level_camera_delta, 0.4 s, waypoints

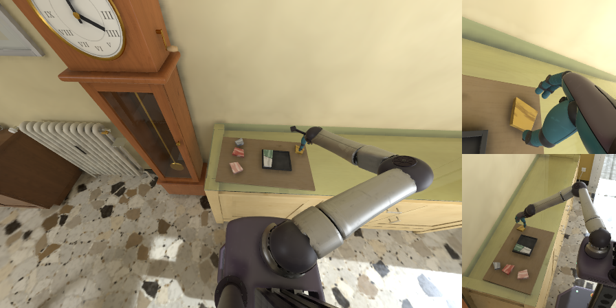R 440 744 596, 0 100 0, 53 0 85, 66, tips 15 6 124, 23 87 126, 6 87 125, -10 40 66, -21 39 59. Base. Camera 820, 0 82 58, 100 0 0

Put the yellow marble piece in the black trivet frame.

R499545499500499500500t500500500i500500500m500500500r500500500l500500499 B500500500
